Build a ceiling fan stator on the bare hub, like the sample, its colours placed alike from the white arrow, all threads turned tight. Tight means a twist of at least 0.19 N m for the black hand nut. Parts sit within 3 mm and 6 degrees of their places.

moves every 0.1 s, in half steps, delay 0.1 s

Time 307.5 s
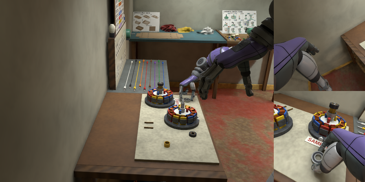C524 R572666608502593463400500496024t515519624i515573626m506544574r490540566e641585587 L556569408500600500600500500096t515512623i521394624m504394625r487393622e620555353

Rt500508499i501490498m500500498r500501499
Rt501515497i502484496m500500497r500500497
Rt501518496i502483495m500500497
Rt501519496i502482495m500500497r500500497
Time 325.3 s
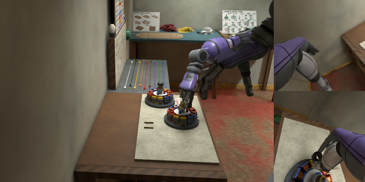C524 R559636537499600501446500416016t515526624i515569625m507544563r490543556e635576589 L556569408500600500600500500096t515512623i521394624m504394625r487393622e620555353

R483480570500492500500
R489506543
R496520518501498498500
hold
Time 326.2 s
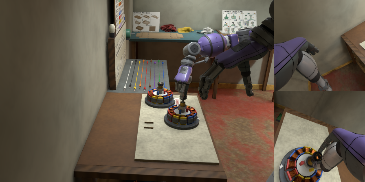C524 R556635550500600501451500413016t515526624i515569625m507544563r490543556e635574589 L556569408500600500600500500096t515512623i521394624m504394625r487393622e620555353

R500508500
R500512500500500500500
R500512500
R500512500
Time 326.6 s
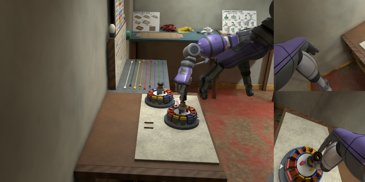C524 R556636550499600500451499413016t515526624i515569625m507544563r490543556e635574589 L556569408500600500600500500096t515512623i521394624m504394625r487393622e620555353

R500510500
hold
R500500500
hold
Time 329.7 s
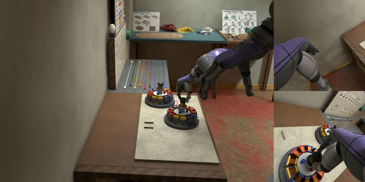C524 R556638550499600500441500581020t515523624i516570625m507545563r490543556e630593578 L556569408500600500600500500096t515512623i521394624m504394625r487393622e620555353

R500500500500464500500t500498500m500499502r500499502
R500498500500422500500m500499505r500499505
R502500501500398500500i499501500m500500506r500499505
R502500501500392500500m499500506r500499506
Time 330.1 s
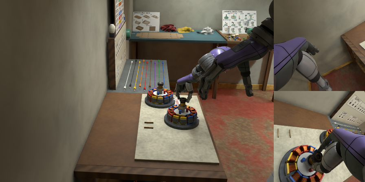C524 R556638550500600500421500562021t515521624i516571625m507544565r490542558e634588583 L556569408500600500600500500096t515512623i521394624m504394625r487393622e620555353

R501498498497400501500m499500505r500499505
R501498498497406501500m500499504
R497498509497426501500m500500502e509452516
R489498530497462501500m500500501
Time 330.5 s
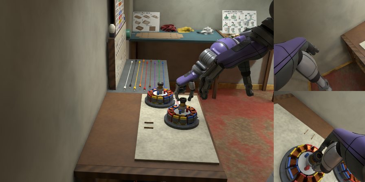C524 R556639550500600501400500491023t515521624i515573625m506544572r490541564e642573591 L556569408500600500600500500096t515512623i521394624m504394625r487393622e620555353

R478498537
R464500517499498502500m500500501
R467500490r500500501
R501500468m500500501
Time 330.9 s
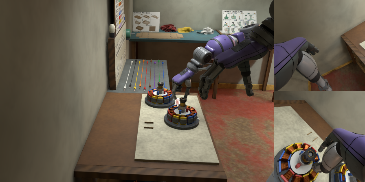C524 R553638555500600500403500474022t515521624i515573625m506544573r490541565e641571592 L556569408500600500600500500096t515512623i521394624m504394625r487393622e620555353

R522500457m500500501
R512500443
R511500445t508504500
R546500478t509510500
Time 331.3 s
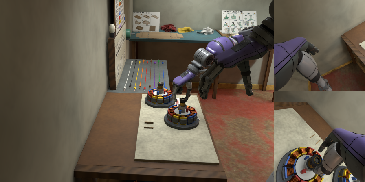C524 R553639547499600500403499474030t509513624i515573625m506544574r490541566e639574591 L557569409500600500600500500096t515512623i521394624m504394625r487393622e620555353

R562502516
R523500536t500502500
R487500547t498499500
R488502562i499498500
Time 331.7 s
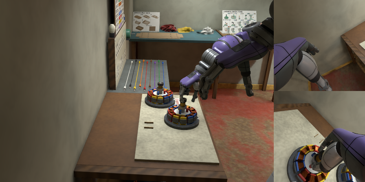C524 R560638547499600499404498474022t517522624i516575625m506544574r490541566e644568593 L557569408500600500600500500096t515512623i521394624m504394625r487393622e620555353

R489502555i499493499
R455502520i499490499
R438498482i500496500
R478500460i500500501
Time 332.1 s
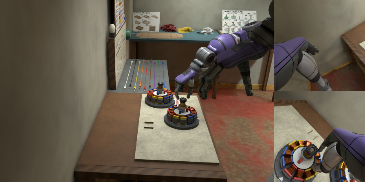C524 R554639556499600500403499474022t515521624i515572625m506544574r490541566e643569593 L557569409500600500600500500096t515512623i521394624m504394625r487393622e620555353

R513500453i500501500
R512500443
R513500447t508505501
R546500478t508510500
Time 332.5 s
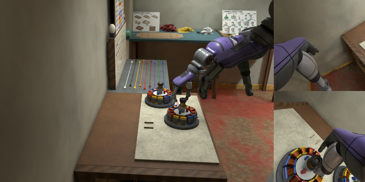C524 R553639547499600500403500474030t509513624i515572625m506544574r490541566e640575590 L557569409500600500600500500096t515512623i521394624m504394625r487393622e620555353

R560500515
R521500537t500501499
R487500548t498499500
R488502562i499498500
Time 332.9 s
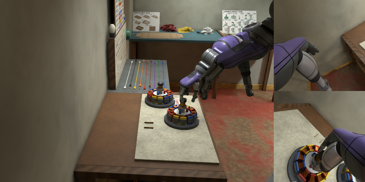C524 R560639547499600499404498474022t517522624i516574625m506544574r490541566e644569593 L557569408500600500600500500096t515512623i521394624m504394625r487393622e620555353

R488502557
R455502520i500490499
R438498482i500496500
R478500460i500499500
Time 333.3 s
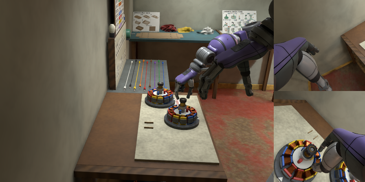C524 R556639556499600500403499474023t515521624i515574625m506544574r490541566e643570592 L556569409500600500600500500096t515512623i521394624m504394625r487393622e620555353

R514500454i500501500
R512500443t504501500e488512493
R513500445t509504500
R544500478t510509500
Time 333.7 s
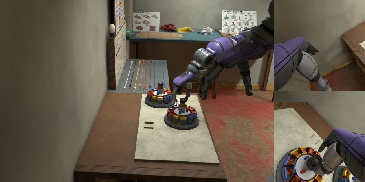C524 R553639548499600500403500474030t508513624i515572625m506544574r490541566e640574590 L557569409500600500600500500096t515512623i521394624m504394625r487393622e620555353

R560502515t504507499
R523500536t500501500
R487500547t498499500
R488502562
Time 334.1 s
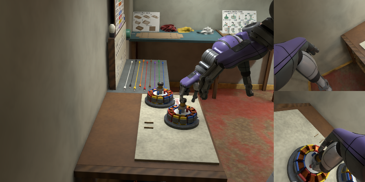C524 R560639547499600499404498474022t517522624i516575625m506544574r490541566e644569593 L557569408500600500600500500096t515512623i521394624m504394625r487393622e620555353

R488502557i498493499
R455502520t499500500i499490499
R437498481
R476500460i500499500
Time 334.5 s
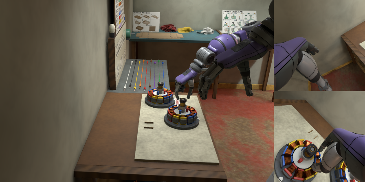C524 R554639556499600500403499474022t516521624i515573625m506544574r490541566e643569593 L557569409500600500600500500096t515512623i521394624m504394625r487393622e620555353

R514500454i501501500
R512500443
R513500445t508504500i500501500
R545500480t509510500
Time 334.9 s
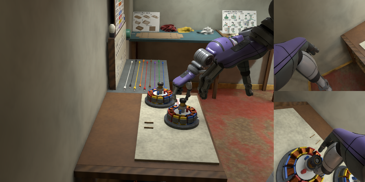C524 R553639547499600500403500474030t509513624i515572625m506544574r490541566e639575590 L557569409500600500600500500096t515512623i521394624m504394625r487393622e620555353

R560500515
R525500537t500501500
R487500547t498499500
R488502562i499498500
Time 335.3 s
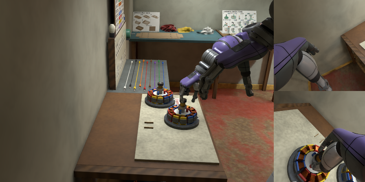C524 R560639547499600499404498474022t517522624i516575625m506544574r490541566e644569593 L557569408500600500600500500096t515512623i521394624m504394625r487393622e620555353

R496502558i499493500
R483502524i499490500
R469498493i500493499
R477500487i500499500
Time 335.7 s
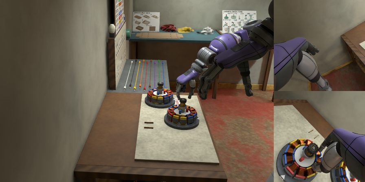C524 R558639556499600500403499474023t515521624i515574626m506544574r490541566e645567593 L556569409500600500600500500096t515512623i521394624m504394625r487393622e620555353

Ri500501500
hold
Ri500501500
hold
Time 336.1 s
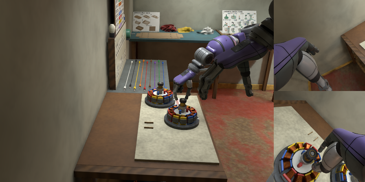C524 R554639554499600500403499474022t515521624i515572625m506544574r490541566e643570592 L556569408500600500600500500096t515512623i521394624m504394625r487393622e620555353

R498500499
R481500500
R461502497
R481502482
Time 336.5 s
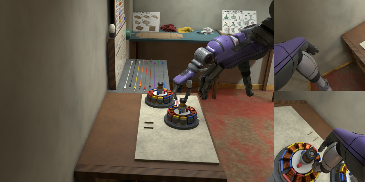C524 R553639554499600500403499474022t515521624i515573625m506544574r490541566e642571592 L556569408500600500600500500096t515512623i521394624m504394625r487393622e620555353

R517500464
R521498448
R505500438t507501501
R527500461t510507500
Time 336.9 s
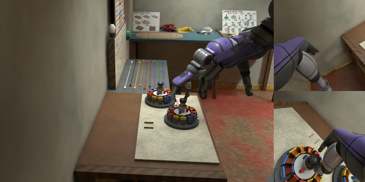C524 R553639549499600501403499474029t508514624i515573625m506544574r490541566e640575590 L556569409500600500600500500096t515512623i521394624m504394625r487393622e620555353

R563500497t507511500
R549500530t501504500
R500500542t499500500
R481500553t498499500
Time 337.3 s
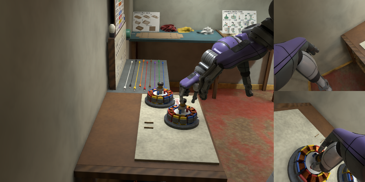C524 R561639546499600500403499474021t517522625i516573626m506544574r490541566e645570593 L556569408500600500600500500096t515512623i521394624m504394625r487393622e620555353

R493502566
R475502540i499491499
R437500498i499492499
R452498468i500498500
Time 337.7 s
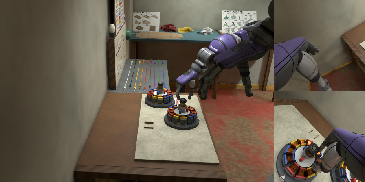C524 R557640556499600500403499474022t516521625i515574626m506544574r490541566e645568593 L556569409500600500600500500096t515512623i521394624m504394625r487393622e620555353

R501500456i500501500
R516500449
R505498440e483520489
R527498461t508508500
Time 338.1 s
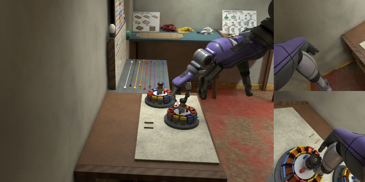C524 R553640549499600501403500474029t509514625i515572625m506544574r490541566e640575590 L556569409500600500600500500096t515512623i521394624m504394625r487393622e620555353

R562500499t506511499
R547502530t501503499
R498500542t499500500
R483502553t498498500
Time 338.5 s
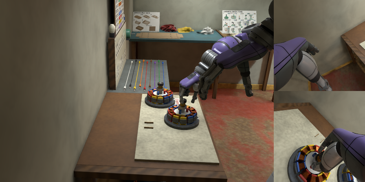C524 R560640545499600500403499474021t517522624i515573625m506544574r490541566e644570593 L556569408500600500600500500096t515512623i521394624m504394625r487393622e620555353

R494502564
R476502538i499491499
R437500498i500492499
R454498468i500498500
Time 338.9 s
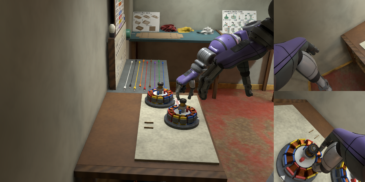C524 R558640556499600500403499474023t515521624i515575625m506544574r490541566e644568593 L556569408500600500600500500096t515512623i521394624m504394625r487393622e620555353

R501500456i500501500
R516500449
R507500441t507503500
R527500461t509508500
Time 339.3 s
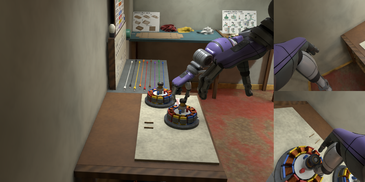C524 R553640549499600501403500474029t508514624i515572625m506544574r490541566e640575590 L556569409500600500600500500096t515512623i521394624m504394625r487393622e620555353

R562500499t507511500
R545500529t501503500
R500500542t499500500
R483500553t498498500
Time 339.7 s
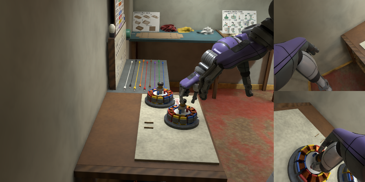C524 R561640546499600500403499474021t517523624i515573625m506544574r490541566e645570593 L556569408500600500600500500096t515512623i521394624m504394625r487393622e620555353

R494502564
R473502539i499491499
R437500498i500492500
R454498468i500498500
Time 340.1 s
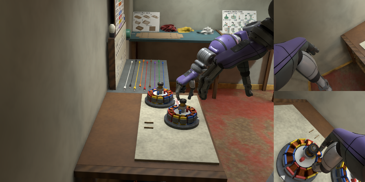C524 R556640556499600500403499474023t515521624i515574625m506544574r490541566e644569593 L556569409500600500600500500096t515512623i521394624m504394625r487393622e620555353

R501500456
R517500447i500501500
R505500438i500501500
R525500460t508508500
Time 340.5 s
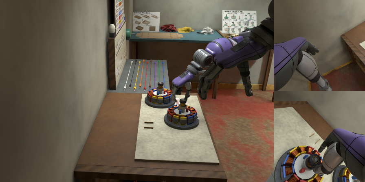C524 R553640549499600501403500474028t509514624i515572625m506544574r490541566e640576590 L556569409500600500600500500096t515512623i521394624m504394625r487393622e620555353

R562500499t506511500
R547500530t501503500
R498500542t499500500
R483500553
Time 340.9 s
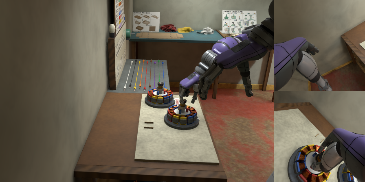C524 R561640546499600500403499474021t517522624i515573625m506544574r490541566e645571593 L556569408500600500600500500096t515512623i521394624m504394625r487393622e620555353

R496502564t499499500
R493502542i498491499
R473500503i500492500
R471498487i500498500
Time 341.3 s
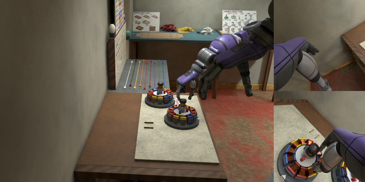C524 R558640556499600500403499474023t515521624i515576625m506544574r490541566e646568593 L556569408500600500600500500096t515512623i521394624m504394625r487393622e620555353

R484500490
R496500499i500501500
hold
hold
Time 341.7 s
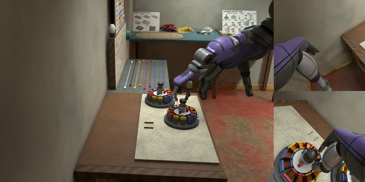C524 R554640554499600500403499474022t515521624i515572625m506544574r490541566e643572592 L556569408500600500600500500096t515512623i521394624m504394625r487393622e620555353

hold
R504502482t499505500i500495500
R508502467
R508500473t500505500i500495500
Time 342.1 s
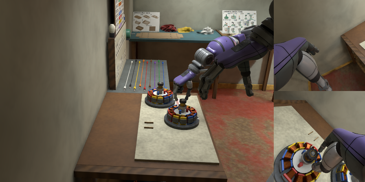C524 R554640553499600500403499474021t515522624i515572625m506544574r490541566e643572592 L556569408500600500600500500096t515512623i521394624m504394625r487393622e620555353

Rt501500500i500494500
Rt502507498i501493498
Rt503518495i503482494m500500497r500500498
Rt504529491i505473490r500500497
Rt504530490i505471489m500500497
